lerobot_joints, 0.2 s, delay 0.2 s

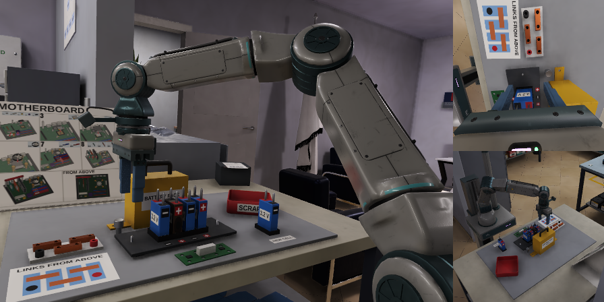R joints 15 37 63 86 -33 77 -46, 542 222 120, 0 0 -100, 100 10 0, 63. Torso joints 571. Base. Camera -86 383 289, 85 -52 -12, -51 -85 6
{"j1.pos": 15.5, "j2.pos": 36.8, "j3.pos": 62.6, "j4.pos": 86.4, "j5.pos": -33.1, "j6.pos": 76.8, "j7.pos": -45.6, "grip.pos": 57, "t1.pos": 570.9, "forward.pos": 0.0, "left.pos": 0.0, "turn_left.pos": 0.0}

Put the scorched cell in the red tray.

{"j1.pos": 29.0, "j2.pos": 31.4, "j3.pos": 66.7, "j4.pos": 91.5, "j5.pos": -29.4, "j6.pos": 76.8, "j7.pos": -54.0, "grip.pos": 57, "t1.pos": 570.2, "forward.pos": 0.0, "left.pos": 0.0, "turn_left.pos": 0.0}
